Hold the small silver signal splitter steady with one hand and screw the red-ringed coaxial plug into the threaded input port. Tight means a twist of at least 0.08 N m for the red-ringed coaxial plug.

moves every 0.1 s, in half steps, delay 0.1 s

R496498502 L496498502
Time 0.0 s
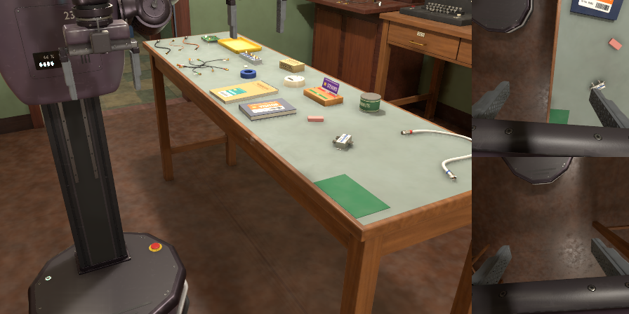C528 R435572453500600500591500541110e356480467 L510559509500600500591500541110e475492576

R496504502 L496502502
R498514501e504516498 L498514501e503516497
R498530501e503534501 L498530501e501532497
R498542501e503544501 L496542502e501542497
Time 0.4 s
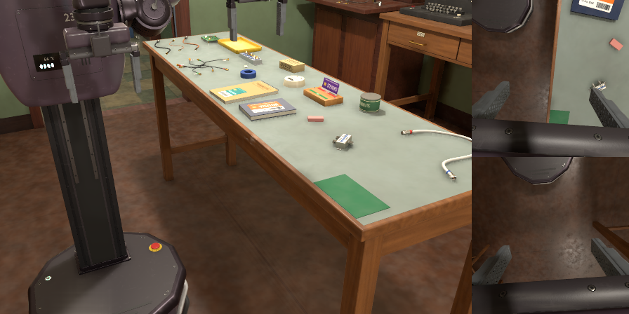C528 R434575453500600500591500541110e356481467 L510561509500600500591500541110e475493576

R498550501e505546496 L496548502e506546499
R496548502e505544496 L496548502e507546501
R496544502e504542498 L498544501e504542500
R496540502e502540499 L498538501e501540497
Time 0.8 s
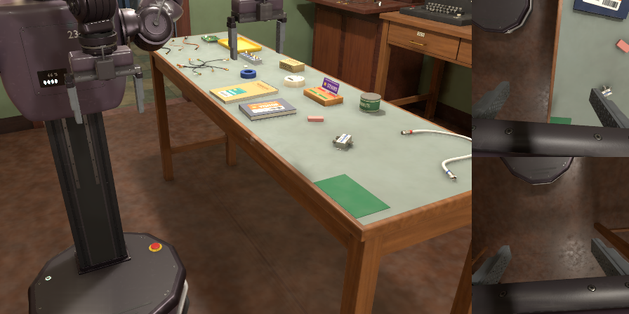C528 R435586453500600500591500541110e357491467 L510572509499600500591500541110e476503577

R498536501e503540501 L496536502e501538497
R497536499e503540501 L496536502e501538497
R497538499e502540499 L498536501e501540497
R498540501e502542499 L498538501e501540497
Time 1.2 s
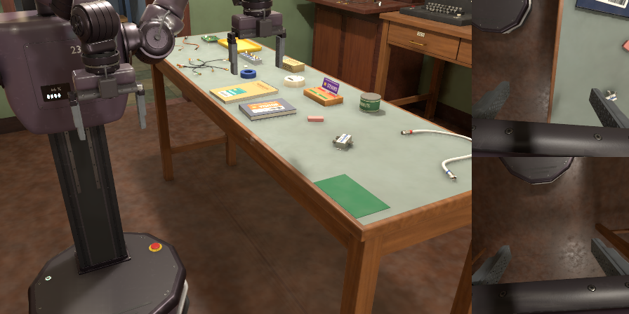C528 R434594453500600500591500541110e357500467 L510581510500600500591500541110e476512577

R498532501e501540502 L498532501e498538496
R496520502e498532505 L496520502e495528494
hold
hold
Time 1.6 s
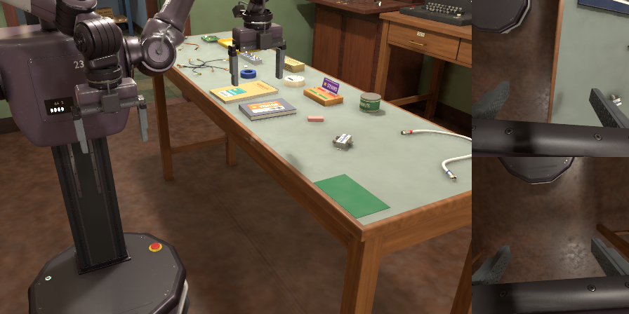C528 R434600453500600500591500541110e356508467 L510587509500600500591500541110e475520576

hold
hold
R498500501
R502500505504502498500 L502500499500504500500
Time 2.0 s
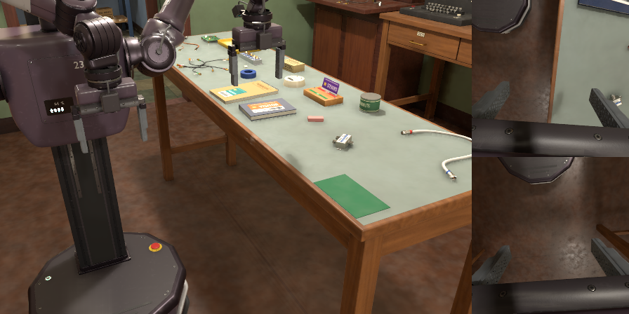C528 R434600453500600500591500541110e356508468 L510587510500600500591500541110e475520576

R511506515511510495500 L511504500500516500500e491488489
R523512527521518493496 L522510499500532500496e488484483
R536516541530528489500 L534514498499548498500e499488478
R548520553540536487493 L544518496499560498494
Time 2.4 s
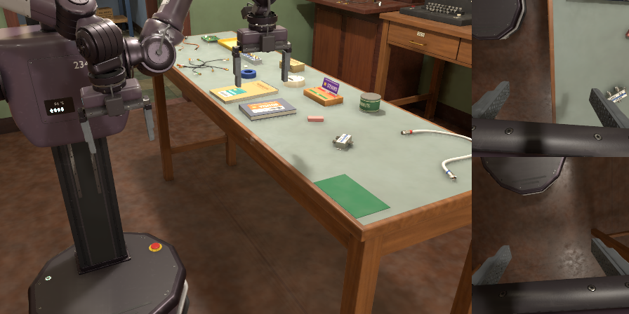C528 R438602457504599511595493531110e356511462 L514588509499600500597501524110e473518574

R557522560545540484500 L549518496500566500500
R560524561549544482496 L550520495500570500500e525500472
R560522561549544482500 L551520497499570498497e533506476
R563520562549544482497 L549520498499570498494e536512477
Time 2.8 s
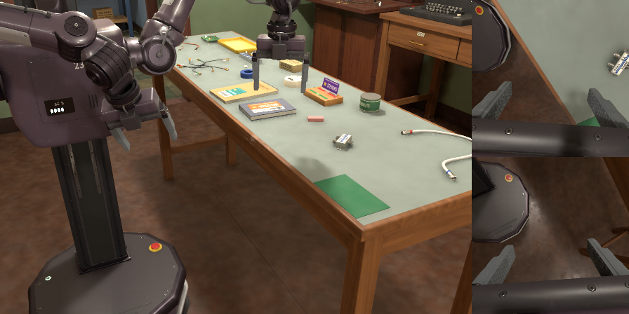C528 R450607468520591537598479500099e356525442 L524592508499600500598501480104e477517569

R564520561548544481500 L549520498499568498500e531506471
R564520559550546480497 L549520496499568498500e528506470
R563518557550546480500 L550520495499570498500e536514473
R562516556551544482497 L551520497499570498495e534514469
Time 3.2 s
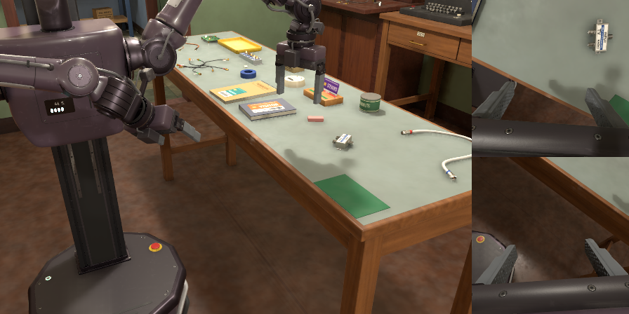C528 R466612483550566557585475454093e357546427 L537598507500600500570500429098e483518563

R563516553549544482500 L551520497499570498500e528510465
R559516553546544481497 L549520498499570498497e530512465
R553516546543540483500 L549520496499570498500e530516465
R542512536537534486500 L549520496499568498497e531518462
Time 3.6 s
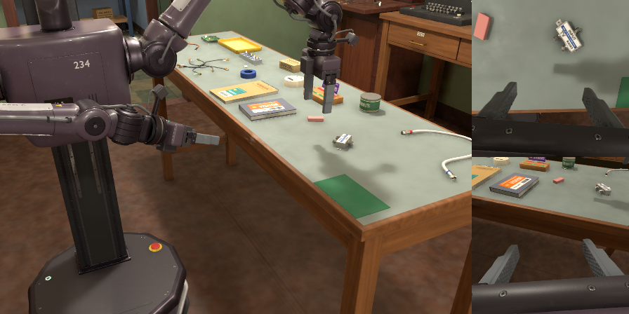C528 R479616494575537555562489423087e361569422 L549603506500600500524500403090e490521557

R529508526526524489500 L550520495500568500500e530518460
R517506519516514493500 L549518496499568498500e528518459
L547518497499564498500e521516460
R499500503501502497500 L539516498499556498497
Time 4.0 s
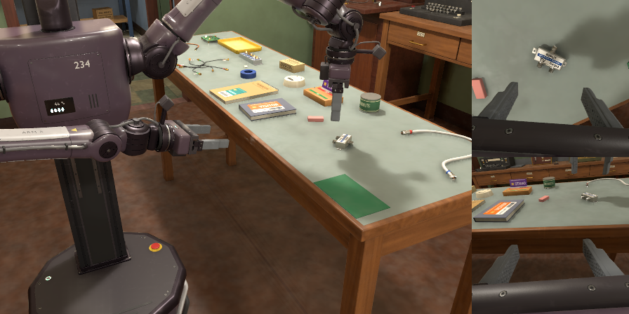C528 R486618499585523548549501413087e365585423 L560608505500600500473500404087e496524549

R498496501499502498500 L528510499499542498500
L517504499499526498500
L506500499499512498500
hold
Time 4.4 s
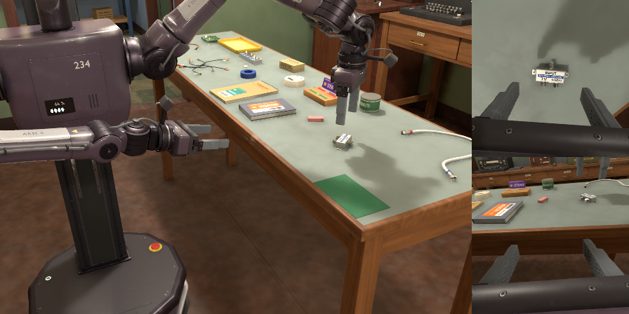C528 R486618499585522547548500413087e366586423 L566610505500600500448500415084e498526543

hold
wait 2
L496498502
R496498502 L495496502
hold
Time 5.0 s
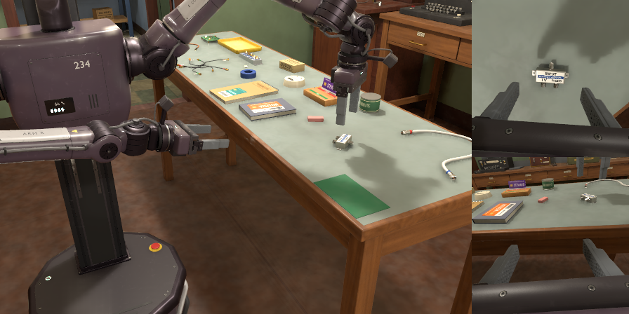C528 R486618499585522547549500413087e366586423 L566610505500600499447500415084e498526543

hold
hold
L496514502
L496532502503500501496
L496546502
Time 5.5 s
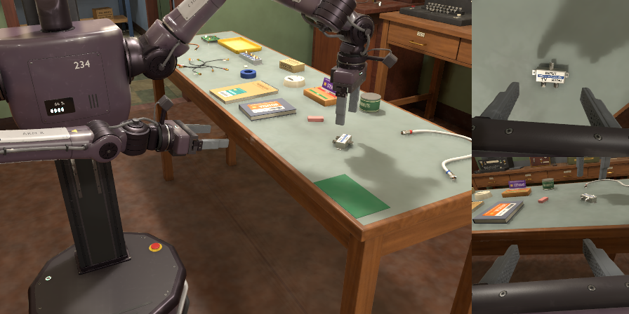C528 R486618499585522547549500413087e366586423 L566611505500600500447500415084e498526544

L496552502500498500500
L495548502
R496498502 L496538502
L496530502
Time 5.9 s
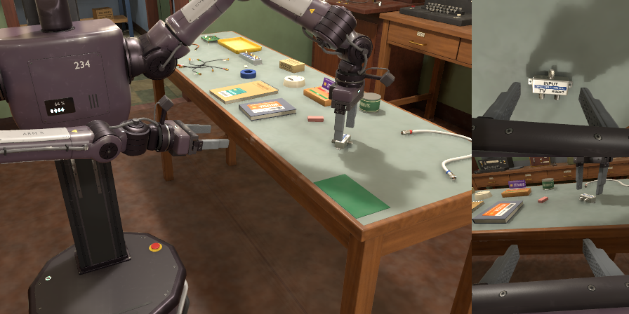C528 R486618499585523547549500413087e366586423 L566622505500600500448500414080e501530545

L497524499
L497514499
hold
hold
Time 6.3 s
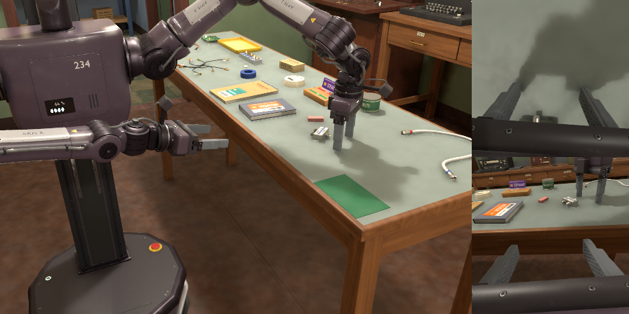C528 R485618499585522547549500413087e365586423 L566628505500600500448500415080e503533546

L497496503
L497494503500500500504
L496474502
L495452504
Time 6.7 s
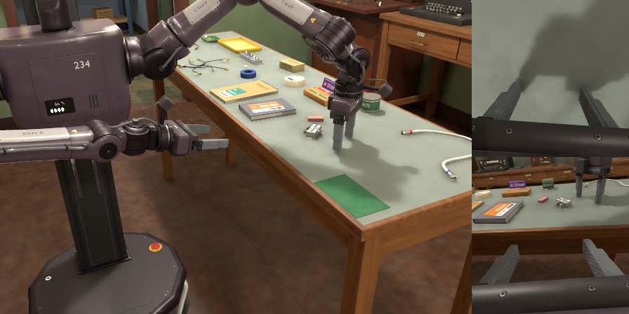C528 R485618499585522547549500413087e365586423 L566628505499600500448500415080e503533546

L480438520
L461436541
L444454562
L440476571e469494584
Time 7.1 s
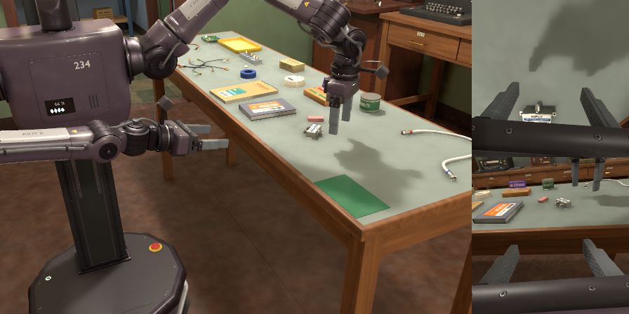C528 R485618499585522547549500413087e365586423 L562616509500600500448500415084e497526551

L447490559e479506571
L463496540e484504542
L480498520
L492498506
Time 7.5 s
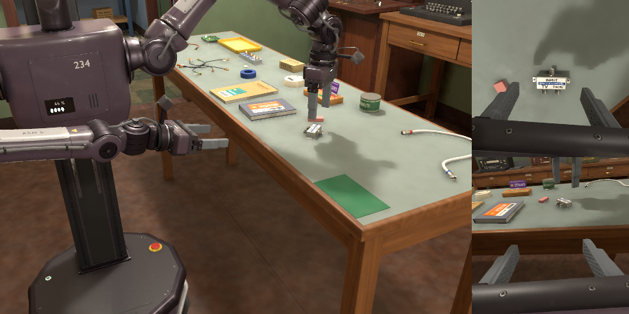C528 R485618500585522547549500413087e366586423 L551613522500600500448500415084e491526566

hold
hold
L494518501500496500497
L490538498499492498500
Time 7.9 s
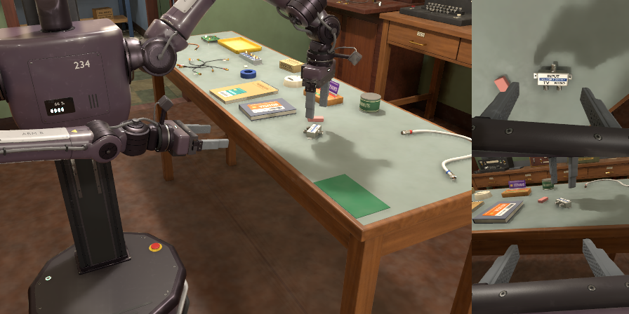C528 R486618499585522547549500413087e365586423 L550613522499600500448500415084e490525567

L492550497499492498500
L494550501
L496544500
L497534499
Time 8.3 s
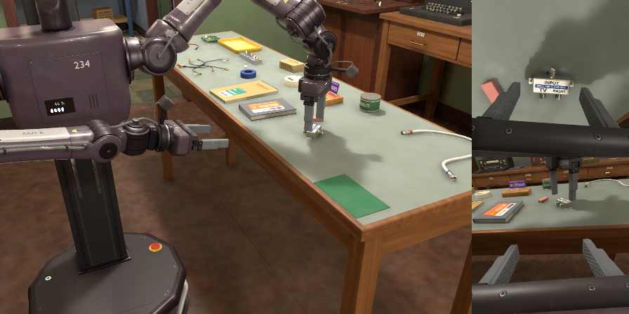C528 R486618499585522547549500413087e366586423 L549623522500600500452500412081e493530569

L496518502
hold
hold
hold
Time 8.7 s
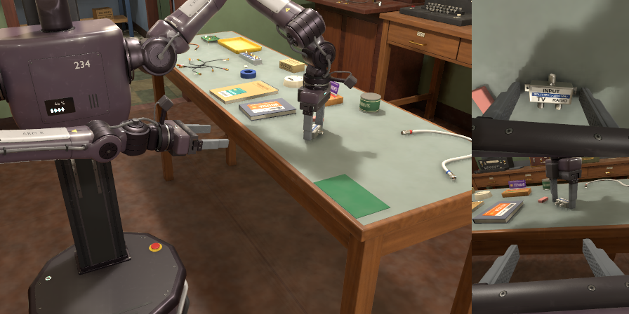C528 R486618499585522547549500413087e365586423 L549628522500600500452500412081e495532569

L498498501500498500460
L498498501500498500460
L498498501500500500460
L498498501500500500460
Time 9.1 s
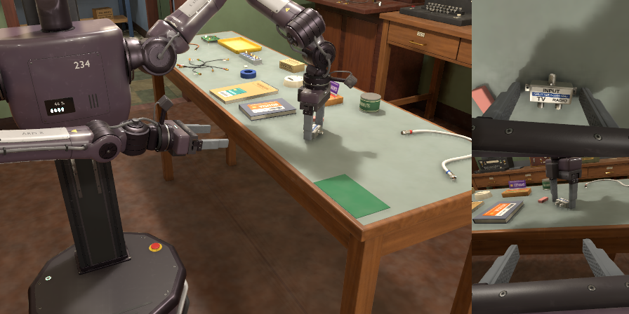C528 R485618499585522547549500413087e365586423 L549628522500600500453500412081e495532569

L498498501500500500460
L498498501499500498490
L496494502499500498490
L495478502500498500490
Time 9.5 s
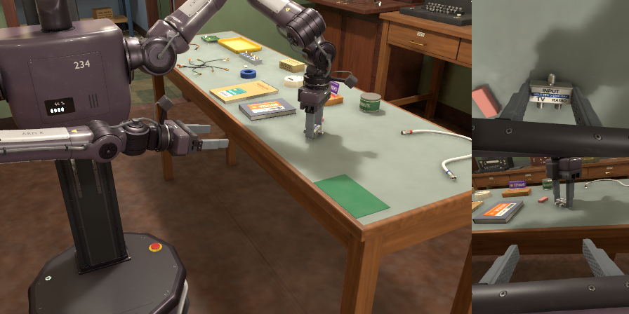C528 R485618499585522547549500413087e366586423 L549628522500600500453500412054e495532570

L489464500500494500500
L470466496500476500500
L447478493500454500500
L427490493500438500500
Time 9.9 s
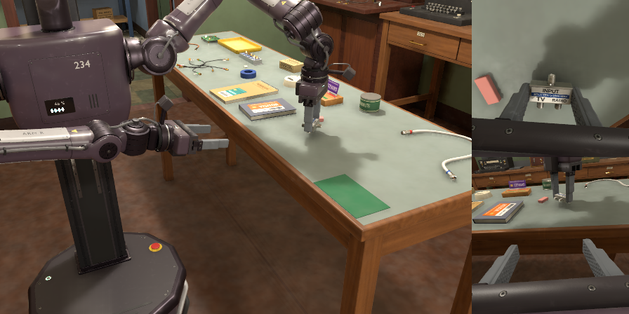C528 R486618499585522547549500413087e365586423 L546623521500600500461500408054e493530571

L415494492500428500500
L414496488500424500500e488512532
L418496488500426500500e481496517
L429500492501438502500e485494511
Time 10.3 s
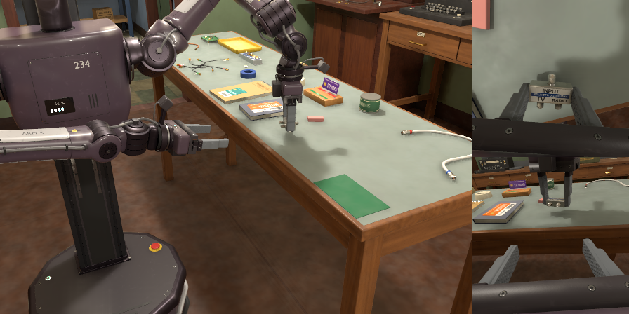C528 R485618499585522547549500413087e366586423 L532621519501600500504500400054e489533580

L445506494499452503500e496506511
L465516496498470501500
L482524499500486500500
L494526501
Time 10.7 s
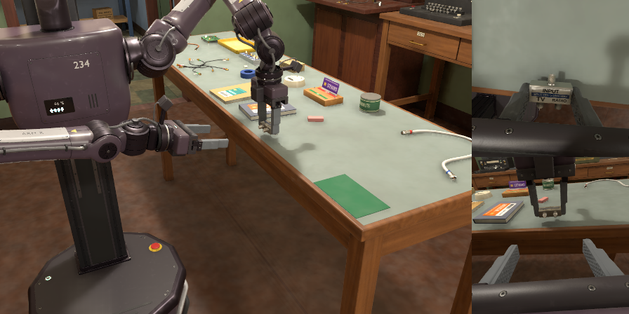C528 R485618499585522547549500413087e366586423 L518623517501600500547500412054e486533583

L497522499
L498512501
hold
hold
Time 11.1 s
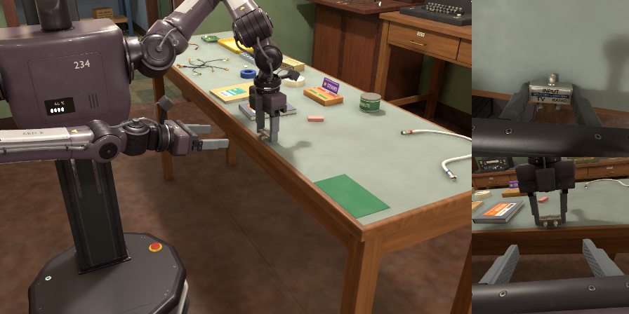C528 R486618499585522547549500413087e366586423 L517628517500600501548500412054e488535582

L498498501500500500522
hold
hold
hold
hold
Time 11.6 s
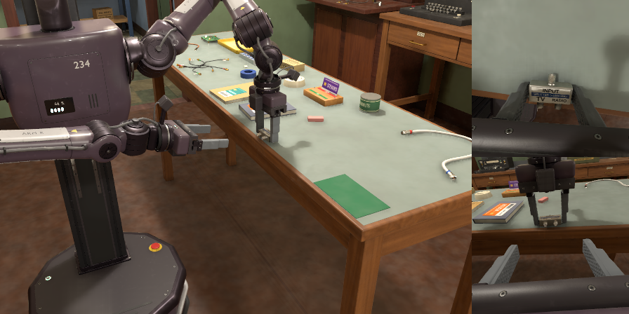C528 R485618499585522547549500413087e366586423 L517628517500600500548500412066e488535582

hold
L496486502
L496464502
L507438501
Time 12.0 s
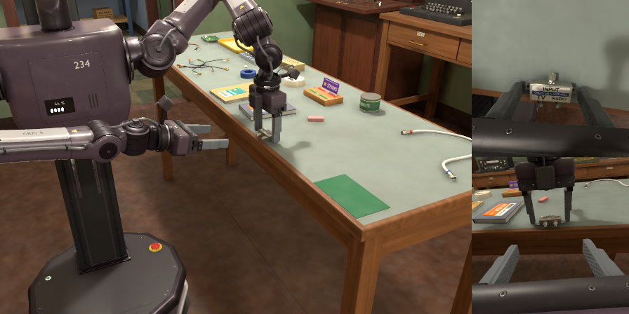C528 R486618499585522547549500413087e366586423 L517626517500600500548500412076e488535582

L522420501500502500500
L551430501500504500491
L588462500501508497500
L614490500501510497485
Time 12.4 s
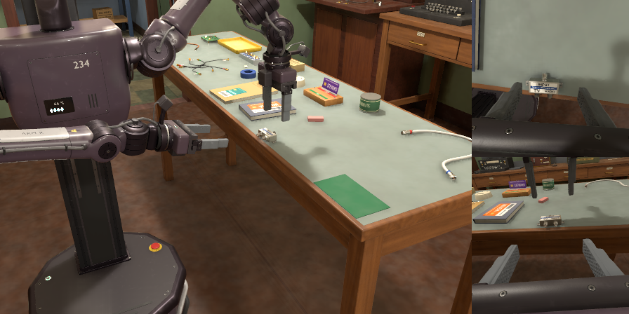C528 R485618499585522547549500413087e366586423 L526611517501600500546500411076e485530581

L623504500501510497500
L623506502501510497493e544496426
L621506501500510496500e542500418
R504500505 L621504501502510495493
